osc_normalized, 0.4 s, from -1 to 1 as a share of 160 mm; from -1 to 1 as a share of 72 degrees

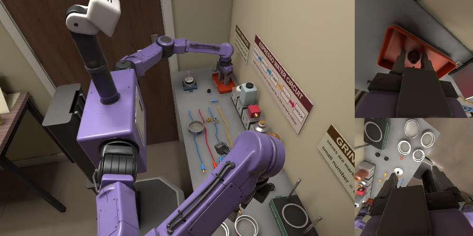R 399 -381 322, 0 0 -100, -77 -64 0, 94. L 589 472 17, 0 0 -100, 41 -91 0, 43. Base. Camera 259 -596 888, 1 68 -73, 99 -11 -9

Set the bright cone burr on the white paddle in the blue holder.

[0.000, 0.000, 0.000, 0.000, 0.000, 0.000, -1.00, -0.005, -0.001, 0.227, 0.000, 0.000, 0.000, 0.09, 0.000, 0.000, 0.000]
